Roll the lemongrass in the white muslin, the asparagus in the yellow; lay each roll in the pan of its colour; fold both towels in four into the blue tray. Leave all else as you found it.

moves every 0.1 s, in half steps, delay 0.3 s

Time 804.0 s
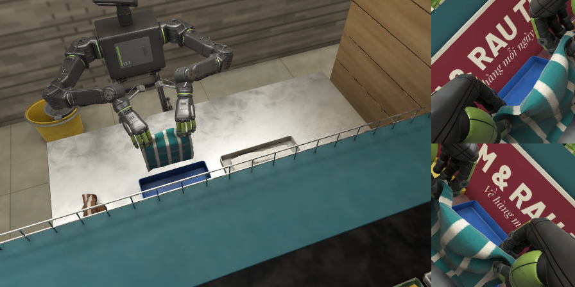C550 R422771481515597482561477424001t516543622i521560626m504559625r487554622l473556610e330752532 L457771493500597477503523597000t516456622i519440626m504442625r487448622l473446609e498753590

R505520482 L507520481
R502526492 L502528492
R501528498 L501528498
R500528500 L499528502500498500500
R500526500 L502526501
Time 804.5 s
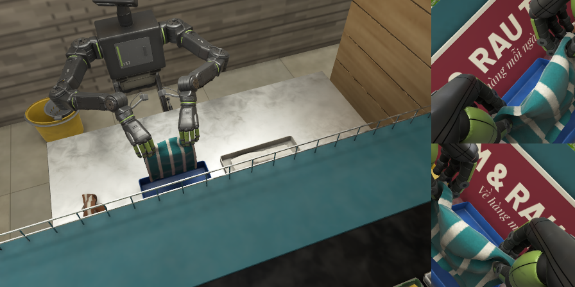C550 R425773472515597481560476424001t516543622i521560626m504559625r487554622l473556610e336752531 L460774483499597476503524597000t516456622i519440626m504442625r487448622l473446609e494754585

R501526498 L502526496
R501524494 L504524493
R505516487499500497500 L504516488
R505510482 L505508482498500499500
R506506480498500499500 L506506480
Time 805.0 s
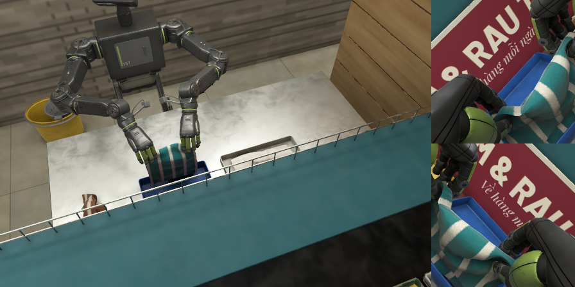C550 R426782470515597481560476424001t516543622i521560626m504559625r487554622l473556610e336757531 L461782482499597476502524597000t516456622i519440626m504442625r487448622l473446609e493758585

R506506480 L506506480497500501500
R507504483498500499500 L507506483497500501500
R506504485 L506504485
R506502489 L504502488
R504500493498500499500 L504500493498500499500
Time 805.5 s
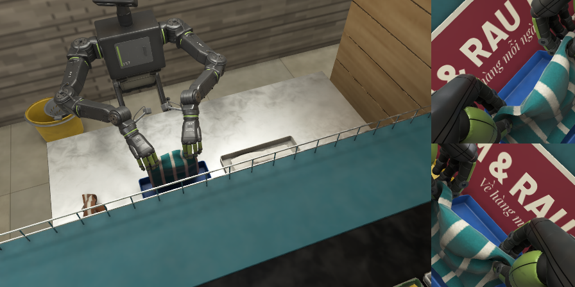C550 R427785465516597480560475424001t516543622i521560626m504559625r487554622l473556610e339758531 L462785477499597475502525597000t516456622i519440626m504442625r487448622l473446609e491759583

R500498496
L499498502
hold
hold
hold
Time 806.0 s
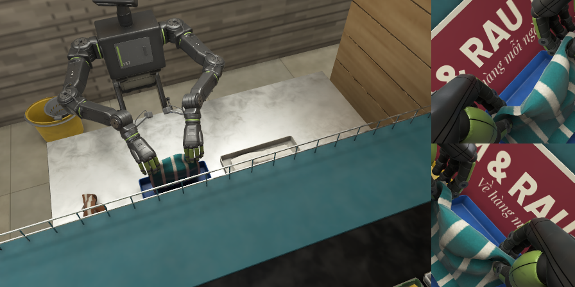C550 R429786462516597479560474425001t516543622i521560626m504559625r487554622l473556610e342758531 L463786474499597474502526597000t516456622i519440626m504442625r487448622l473446609e489759582

hold
R500498504 L498498504
hold
hold
R498496504
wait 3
R497498505 L497498505
R498500508 L498500508
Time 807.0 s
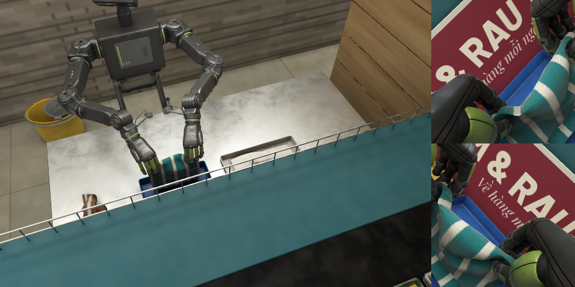C550 R429786462516596479560474424001t516543622i521560626m504559625r487554622l473556610e342758531 L463786474499597474502526597000t516456622i519440626m504442625r487448622l473446609e489759582

R496504512 L496502512
R494506515 L496504516
R492506516 L495506518
R493506517502498501500 L496506516
R495506518 L494504515
R494506515 L494504515
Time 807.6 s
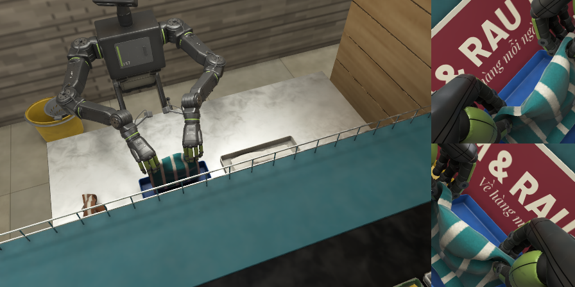C550 R428787464516596479560474424001t516543622i521560626m504559625r487554622l473556610e340759531 L463787476499597474502526596000t516456622i519440626m504442625r487448622l473446609e490760583

R495504513 L495504513
R497502510 L497504510
hold
hold
hold
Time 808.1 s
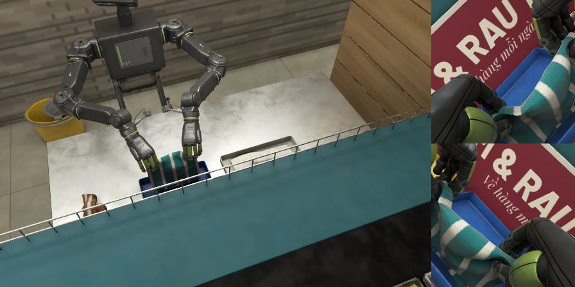C550 R427789467516597480561475425001t516543622i521560626m504559625r487554622l473556610e337760531 L461789479499596474502526596000t516456622i519440626m504442625r487448622l473446609e493762585

L498496504
Le503472499
Le506450501
Re504502500 L501496503500500500500e503448499
Le498454499
Le495452497
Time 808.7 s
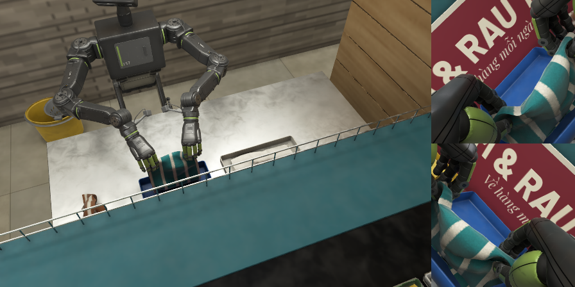C550 R427790468516597480561475425001t516543622i521560626m504559625r487554622l473556610e337760531 L461790479500597474502526597000t516456622i519440626m504442625r487448622l473446609e493760585

L499498502e489450494
Le488450498
Le486452497
Le482454495
Le478454495
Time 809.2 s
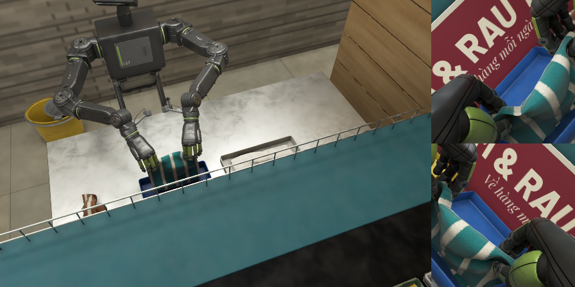C550 R427790468516597480561475425001t516543622i521560626m504559625r487554622l473556610e337761531 L461790479500597474502526597000t516456622i519440626m504442625r487448622l473446609e494746586

Le474456493
Le471458494
L498498504e470460493
Re501488498 Le477476492
Re499466497
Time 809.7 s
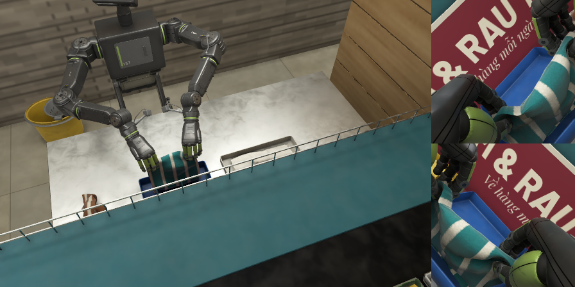C550 R427790468516597480561475425001t516543622i521560626m504559625r487554622l473556610e337760531 L461790479499597474502526597000t516456622i519440626m504442625r487448622l473446609e488730585

R501498503e497458496
Re497454501
R500498504e501450503
Re505442503
Re510452503
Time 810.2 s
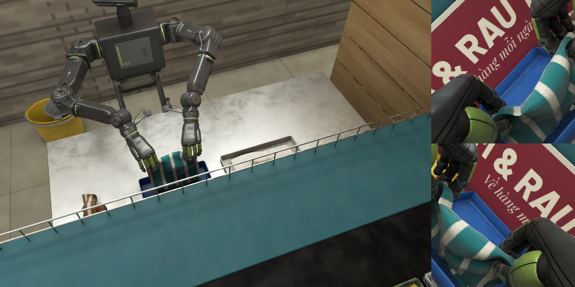C550 R427789468516597480561474425001t516543622i521560626m504559625r487554622l473556610e336753531 L461789479500597474502526597000t516456622i519440626m504442625r487448622l473446609e485726585

Re513456505
R498500504e514454507
Re516456508
R501498503e520458510
R500500500e520474506 L499498502
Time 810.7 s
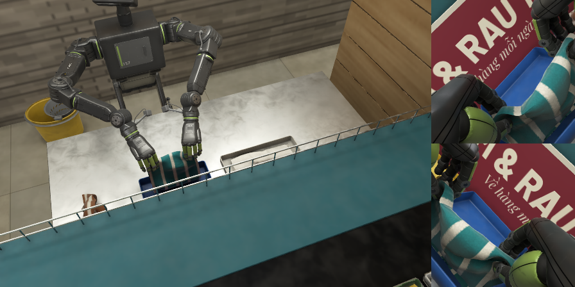C550 R427789468516597480561474425001t516543622i521560626m504559625r487554622l473556610e337739533 L461790479500597474502526597000t516456622i519440626m504442625r487448622l473446609e485726585

R501502498 L500502500e492502494
R499506497 L502504496e491506491
R500508496 L503506495e494512490
R502508492 L501508494e495516488
R505508491498502499500 L502510492e493518487
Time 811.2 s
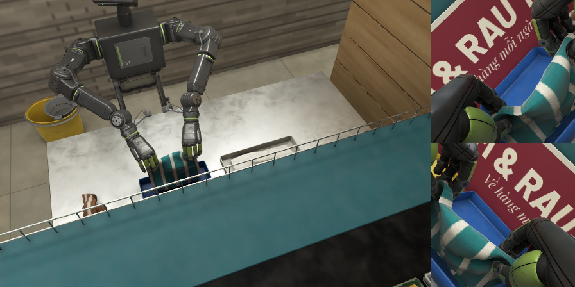C550 R427790467516597480561474425001t516543622i521560626m504559625r487554622l473556610e340733534 L461790479499597474502526597000t516456622i519440626m504442625r487448622l473446609e484726585

R506508489 L504508488
R505508487496500498500 L505508487497500501500
R506506485496500495500 L506506485494500499500
R505504482494500495500 L507506483491500500500
R506506480494500495500 L507506481491500500500
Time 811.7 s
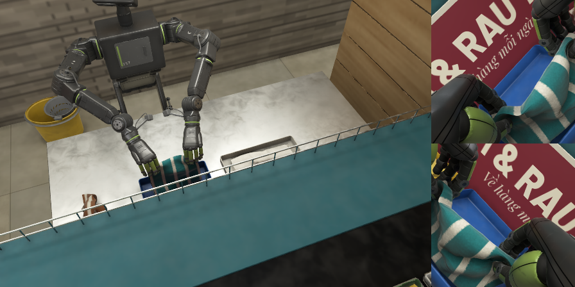C550 R428793464516596479560474424001t516543622i521560626m504559625r487554622l473556610e342736533 L462793476499597474502526597000t516456622i519440626m504442625r487448622l473446609e483729583

R506510480492500494500 L507508481491500500500
R507514481490500493500 L506512480491500500500
R506518480490500493500 L507518481488500501500
R507518479490500493500l500499500 L507520481488500501500
R506520480490502493500 L507520481487500500500
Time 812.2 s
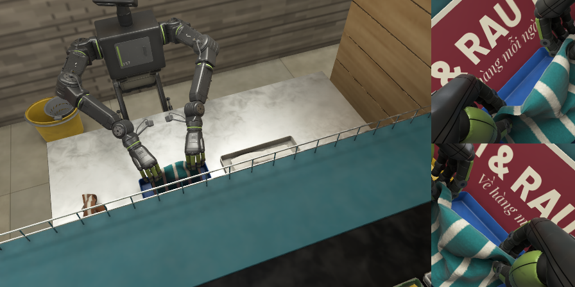C550 R430795458522594474559466427001t516543622i521560626m504559625r487554622l473556610e345741532 L465795470499594467503533594000t516456622i519440626m504442625r487448622l473446609e481735579

R506520480490502493500 L507522481487500500500
R506520480490500493500 L507520483488500501500
R507520481490500493500 L507522483488500501500
R507522481492500494500 L507522483488500501500
R505524482492500494500 L507524483488500501500
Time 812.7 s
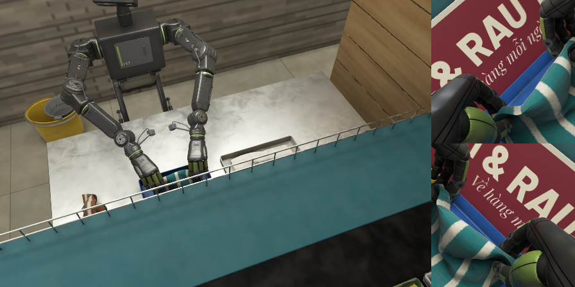C550 R432801451527590466556456430001t516544622i521561626m504559625r487554622l473555610e349750532 L467801463499590457503543590000t516456622i519440626m504442625r487448622l473446609e479744577

R505524482492500494500 L505522482489500499500
R504524484492500494500 L506524485489498499500
R506524485492500494500 L506524485489500499500
R503526486492502494500 L511528488491498500500
R504522488492502494500 L504520488491500500500
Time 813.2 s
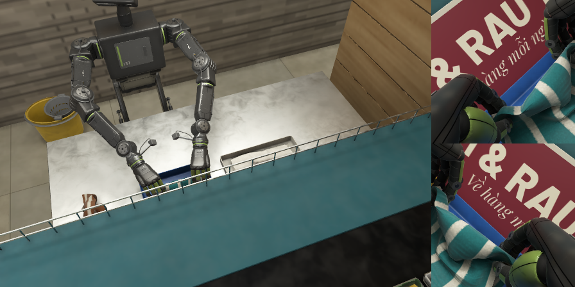C550 R434807445532586460554449433001t516544622i521561626m504559625r487554622l473555610e353758532 L469807457498586449503551586000t516456622i519440626m504442625r487448622l473446609e478755575

R500520491 L505518494493500501500
R501510494495500497500 L501508494
Re536514517 L498500499496500500500e457528491
R497498505 L495496504
R499486506
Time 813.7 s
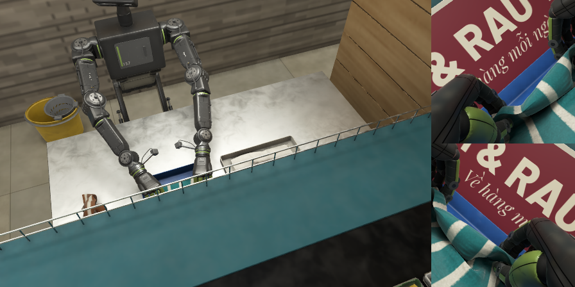C550 R436814440536582455551443436001t516544622i521561626m504559625r487554622l473555610e363768536 L471814452498582443502557582000t516456622i519440626m504442625r487448622l473446609e468766572

hold
hold
L498496508
hold
hold
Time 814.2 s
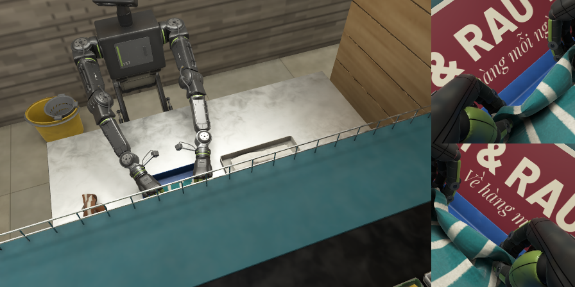C550 R436814439537581454550441437001t516544622i521561626m504559625r487554622l473555610e367769538 L471815451498581441502559581000t516456622i519440626m504442625r487448622l473446609e463770571

hold
Rt502521489i499482493 Lt503478489i501519493
R498496508499500497500t501511495i499488496m500496498r500502499l499503500 Lt501488495i501512495m500504498r500497500l499497501
Rt500496501i500497499m500501500r500506499l500506500 L499494506497500501500t499504500i501503498m500499499r500492500l499493501
R496494507498500499500t499487502i500503499m500505500r500508499l499509500 Lt498512502i500498499m500496500r501490500l500494500
R496492507496498498500t499484502i500505499m500507500r500509500l500506500 L498494508496498500500t498517502i500494500m500493500r501490500l501492500e511504501
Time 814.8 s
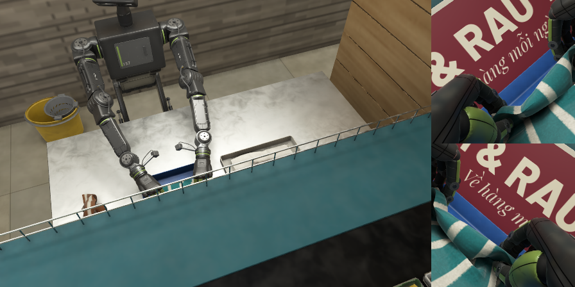C550 R436814439537581454550441437001t516544622i521561626m504559625r487554622l473555610e367769538 L471815451498581441502559581000t517456622i521440626m504442625r487448622l473446609e463770571

R498492508496498495500m500505500l500506500e490508497 L499490506494498499500r500494500l500493500e516500504
R500482504494500495500t500493501i500505501m500504501r500505500l500506500e486508497 L500480504493500501500i500494500m500495500r500495500l500492500e513502505
R501472503492500494500t500496500m500503500r500504500l500506500e484506496 L499474502491500500500t500503500i500496500m500496500r500496500l500494500e514500503
R499458502492500494500t500498500i500503500e479502493 L501460503491500500500e526494507
R498452504494500495500t500498500i500503500m500503500r500503500l500503500e471502491 L499456506493500501500t501503500i500497500m500497500r500497500l500497500e536496512
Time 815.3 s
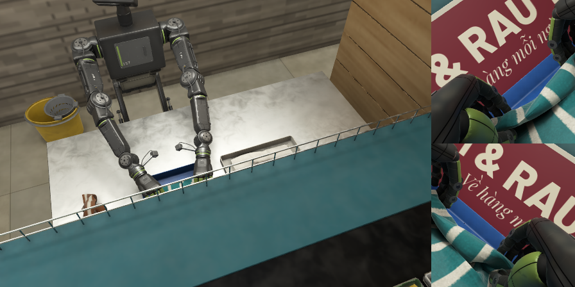C550 R436813439539578452549438439023t515528624i521565625m504566625r487565621l472566610e366770538 L471813450499579438501562579023t514472624i521435626m504435625r488435622l472434609e464770572

R495448509i500502500m500502500 L497450510i500498500
R494450515 L494450515
R492452525502500501500t500498500i500501500m500501500r500502500l500502500 L490452524503500499500t500502500i500499500m500499500r500498500l500498500
R488452541506500505500m500501500r500501500 L485454542507500499500t500501500i500499500
R482456556510500507500t500498500i500502500m500502500r500502500l500502500 L480456555512500499500t500502500i500498500m500498500r500498500l500498500
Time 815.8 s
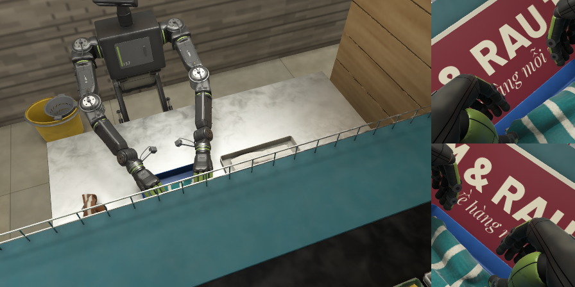C550 R437803438542575449547434442030t515524624i521569625m504570625r487570621l472572610e359771535 L472803450499575434501566575031t515476624i521430625m504430625r488430622l472428609e472769574

R479458566513500509500 L477456565515500501500
R480466569515498510500t500498500i500502500m500502500r500502500l500502500 L472464567517502502500t500502500i500498500m500498500r500498500l500498500e546484529
R481468567514498512500 L473468565518502500500e537482524
R483468568514498512500t500498500i500502500m500502500r500502500l500502500 L474470563518502500500t500502500i500498500m500498500r500498500l500498500
R481468567514498512500 L474470563520502501500
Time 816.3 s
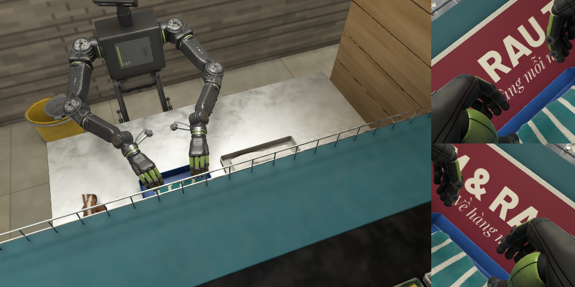C550 R432792450536581454550442436035t515522624i521572626m504572625r487572621l472574610e342773533 L468792462500581442501558581035t515478624i521428626m504428625r488428622l472426609e488770583

R480468564514500512500t500498500i500502500m500502500l500502500 L474468563520500501500t500502500i500498500l500498500
R483472559515500510500r500501500 L477470558518500500500i500499500m500499500
R485474551513498509500 L481474549514500498500i500499500r500499500
R488478541510498507500 L484480539512502499500
R492486528506500505500 L491486527509502500500
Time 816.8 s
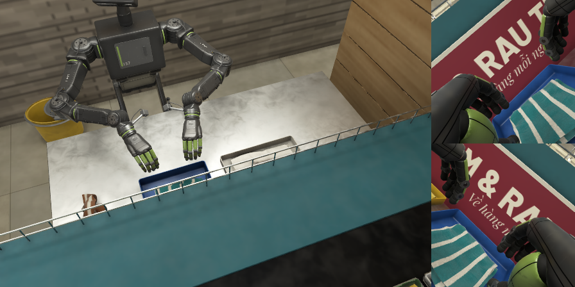C550 R426785467528589465556455430040t514520624i521574626m504575625r487575621l472577610e330767532 L462785479499590456501544590040t515481624i521426626m504426625r488425622l472423609e498764590

R497494514 L495492513504500500500
R499496506
L499498502
hold
R493498501
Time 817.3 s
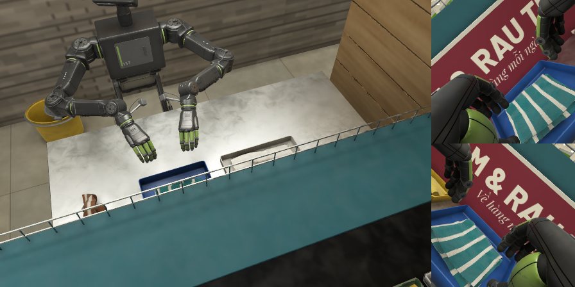C550 R424781475524593471558463428041t514519624i521575626m504575625r487575621l472577610e327763532 L459781487499593463502537593041t515481624i521425626m504425625r488424622l472423609e500760592

R477500497502502501500
R459502492504506502500t501499500i500501500r500501500
R440502489504508505500
R428504487506508505500m500501500l500501500
R416504483508510506500t500499500
R410506482510510507500
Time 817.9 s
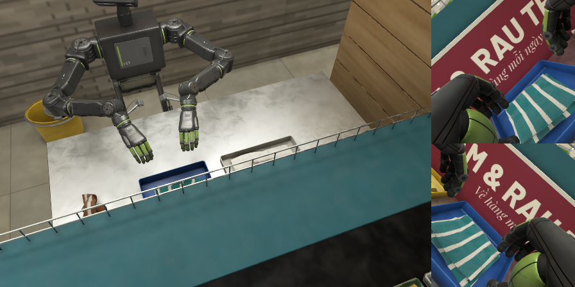C550 R419782474522593472557464426041t515519624i521575626m504575625r487576621l472577610e324762533 L459781487499593463502537593041t515481624i521425626m504425625r488424622l472423609e500760592

R408506481510510507500
R408506481509510505500t500499500i500501500r500501500
R408508481509512505500
R408512481510512507500
R412516479510512507500
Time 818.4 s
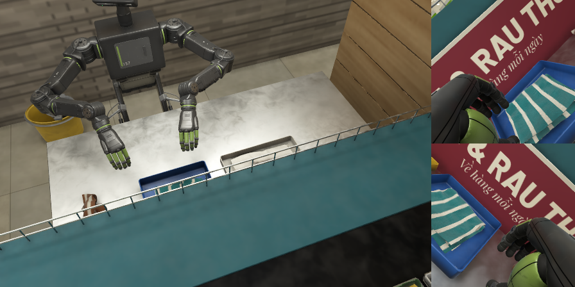C550 R397784470515596477552473419043t515518624i521576626m504576625r487576621l473578610e311761536 L459781487499593463502537593041t515481624i521425626m504425625r488424622l472423609e500760592

R415522473511512506500m500501500l500501500
R418532471512514506500
R425538470512514506500
R434540470512514506500
R448536475511512506500
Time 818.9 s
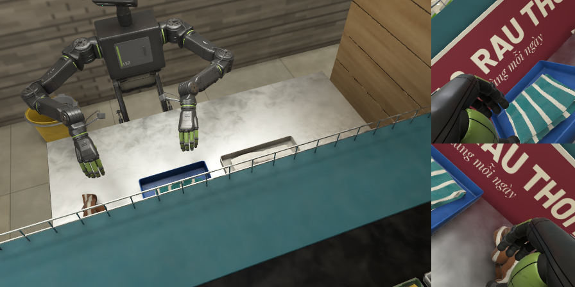C550 R372788463508599485543483411044t515517624i521577626m504576625r487577621l473578610e300760541 L459781487499593463502537593041t515481624i521425626m504425625r488424622l472423609e500760592

R460530481509510505500
R472520488505506503500
R487506495
R497498501
hold
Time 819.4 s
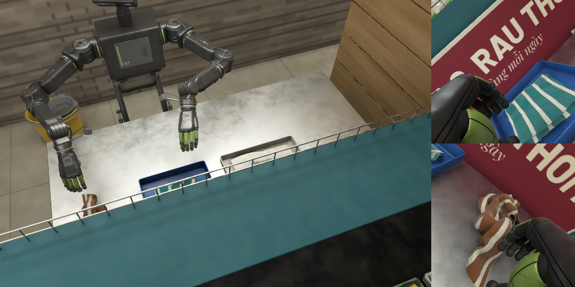C550 R355799456502600496533495406045t515517624i521577626m504577625r487577621l473579610e300762542 L459781487499593463502537593041t515481624i521425626m504425625r488424622l472423609e500760592

hold
hold
hold
R504496502
hold
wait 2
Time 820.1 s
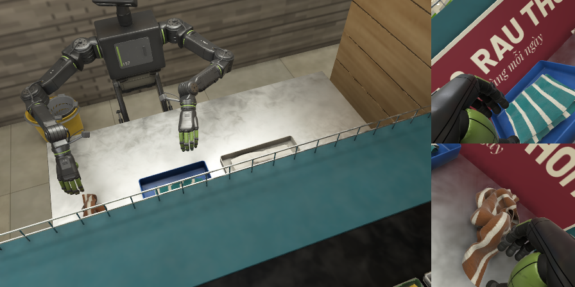C550 R353800455502600496532496405045t515517624i521577626m504577625r487577621l473579610e300762542 L459781487499593463502537593041t515481624i521425626m504425625r488424622l472423609e500760592

R503506499
R504516493502500501500i500499500m500499500
R505528487504502502500
R505534482t500501500r500499500l500499500
R505538482502500501500
R505536487502500501500
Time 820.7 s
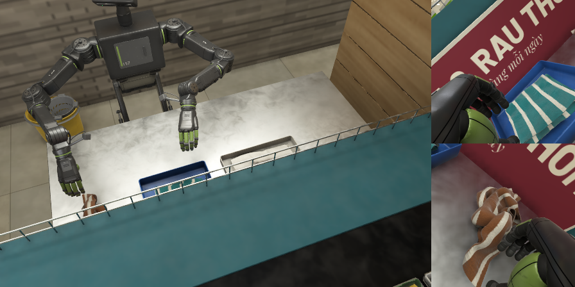C550 R354803454501600497532497405044t515517624i521576626m504576625r487577621l473579610e301763541 L459781487499593463502537593041t515481624i521425626m504425625r488424622l472423609e500760592

R504532493502500501500
R504530497
R500528500
R502526501
R502520501
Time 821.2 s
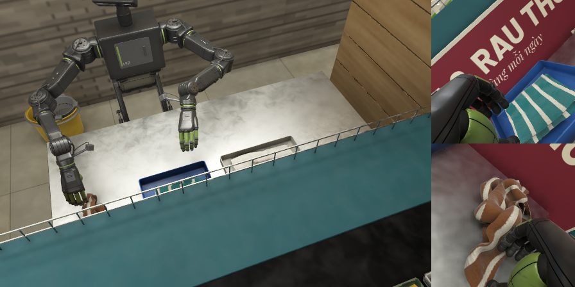C550 R355813450500600500532500405043t515518624i521576626m504576625r487576621l473578610e307766539 L459781487499593463502537593041t515481624i521425626m504425625r488424622l472423609e500760592

R502512501
R501504503
hold
hold
hold
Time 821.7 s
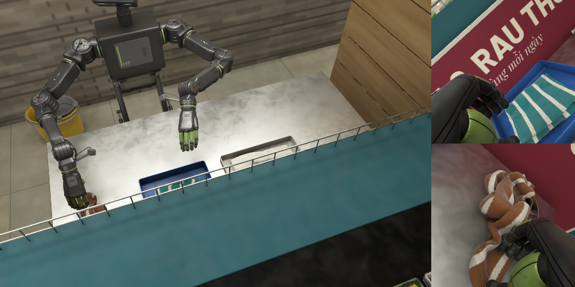C550 R355819449500600500532500405043t515518624i521576626m504576625r487576621l473578610e308769539 L459781487499593463502537593041t515481624i521425626m504425625r488424622l472423609e500760592

R501498503502500501500
R501502503
R501504503
R501506503
R500508504
hold
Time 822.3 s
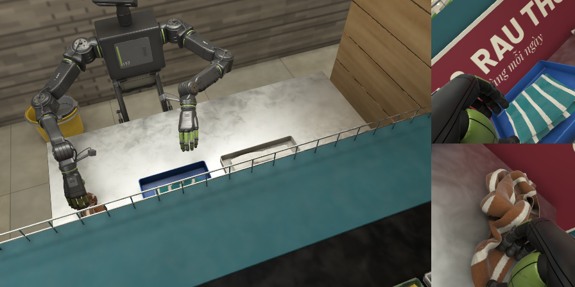C550 R355820449500600500532500405043t515518624i521576626m504576625r487576621l473578610e309769538 L459781487499593463502537593041t515481624i521425626m504425625r488424622l472423609e500760592

Rm501500500
hold
R500510504i499501500
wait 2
R498508504i500501500m500501501
hold
Rm499501501
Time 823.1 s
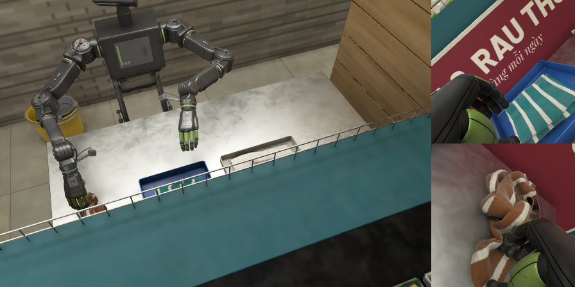C550 R355820449501600499532499405042t515518624i520575625m504575625r487576621l473578610e309769539 L459781487499593463502537593041t515481624i521425626m504425625r488424622l472423609e500760592

R498510504i501501501
hold
Rm500502501
Rm500502500
Ri500502500
R500510504502500501500
hold
R497510505499500502500i500503501
hold
Rt500505499i500499500m500499500r500494500l500494500
Rt501515497i500492498m500496499
Rt502525494i500487497m500493498
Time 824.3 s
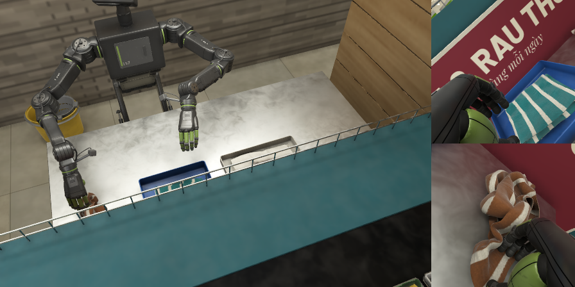C550 R355820449501600498532498405043t515518624i521575625m504576625r487576621l473578610e308769539 L459781487499593463502537593041t515481624i521425626m504425625r488424622l472423609e500760592

Rt502527492i500484497m500491498r500498500l500498500
R499508506t502519494i500487498m500492499r500497500l500497500
Rt501510497i500491499m500493500r500495500l500495500
R500508504i499492499m500494500r500494500l500493500
Rt500504499i499493499r500494500l500494500
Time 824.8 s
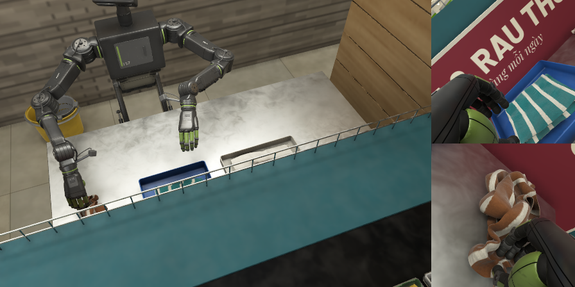C550 R355821449500600498532498405009t517542619i521563623m504569623r487570621l473572610e308770539 L459781487499593463502537593041t515481624i521425626m504425625r488424622l472423609e500760592

R500510504t500504499m500497500r500495500l500495500
Rt500502500i500495499r500496500l500496500
Rt500506498i500492498m501497500r500496500l500497500
R499512506502500501500t500506498
Rt501512495i500489497m500495499l500498500
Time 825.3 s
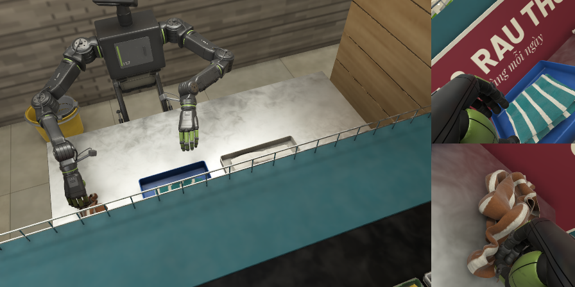C550 R355820449501600498532498405000t517546619i520559623m504561623r487562621l473564610e308770539 L459781487499593463502537593041t515481624i521425626m504425625r488424622l472423609e500760592

Rt501514494i500488496m500495498r500499500
R499512506t501515493i500487495m500494498r500498500l500498500
Rt501515493i499486495l500498500
R499512506t501515493m500494498r500498500
Rt501516493l500498500
Rt501516492i500485495r500498500
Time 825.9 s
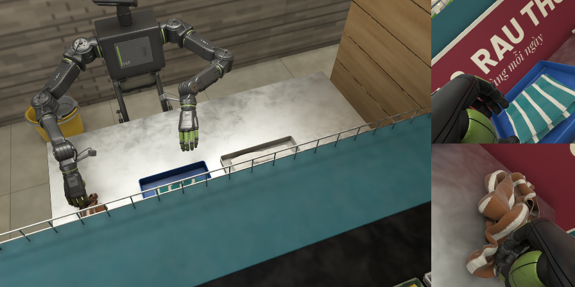C550 R355820449501600497532497405000t517547620i521558624m504558624r487556621l473558610e308770539 L459781487499593463502537593041t515481624i521425626m504425625r488424622l472423609e500760592

R497512505t502517492m501494498
Ri500484494m501493497l500499500
R499512506r500499500l500498500
Rt501517491m500493497r500498500
Ri498484494
Rm500494498
R501500503500500500500
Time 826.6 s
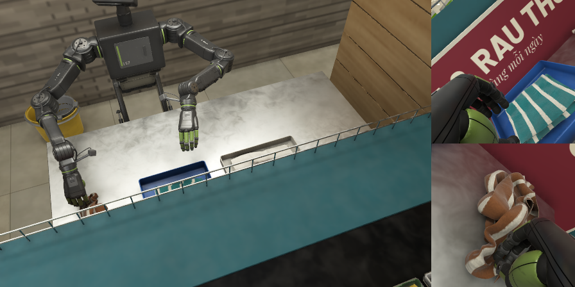C550 R355820449501600497532497405000t518548620i522558625m504556624r487554621l473556610e308770539 L459781487499593463502537593041t515481624i521425626m504425625r488424622l472423609e500760592

R500504504t501518491i497484493m501494498l500499500
R499502506i497483493
R499494506501500503500r500499500
R499484506499500502500
R501474507498498499500t502518491m500494497l500499500
R502466510496498498500
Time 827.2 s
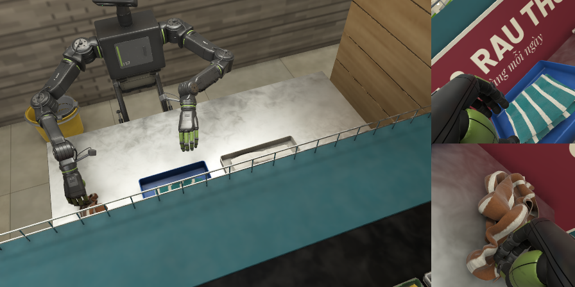C550 R355820449501600497532497405000t516549620i521558625m504555624r487552621l473554610e307770539 L459781487499593463502537593041t515481624i521425626m504425625r488424622l472423609e500760592

R502464510494498499500i499482492m500493497r500499500
R503462511494498499500t502518490i499481492
R502462510495498497500l500499500
R503468511495500497500
R502476510496500498500t501519490
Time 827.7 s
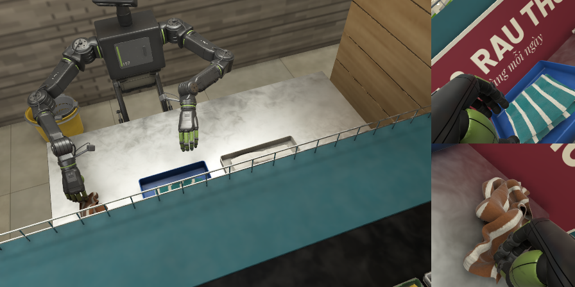C550 R355814450501600495533495406000t517549621i522558626m504554624r487551621l473553610e304767540 L459781487499593463502537593041t515481624i521425626m504425625r488424622l472423609e500760592

R501484507
Rr500499500
hold
hold
hold
